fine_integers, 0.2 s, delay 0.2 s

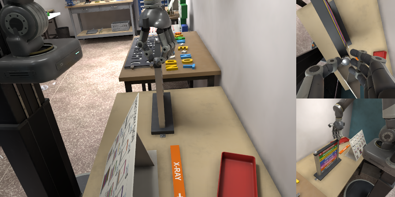R 476 105 342, 0 0 -100, 94 -34 0, 26, tips 0 -25 176, 30 21 177, 0 24 178, -30 21 177. Base. Camera 610 -715 623, -19 86 -48, 98 17 -9
47642,10549,34172,-25676,-18052,3,2577,0,-2493,17598,3034,2127,17729,0,2415,17812,-3034,2103,17745,0,0,0

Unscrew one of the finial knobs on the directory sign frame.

47617,10560,34150,-15913,-27066,15,962,0,-1495,17286,3034,1760,17643,0,1613,17615,-3034,1744,17659,3,0,3
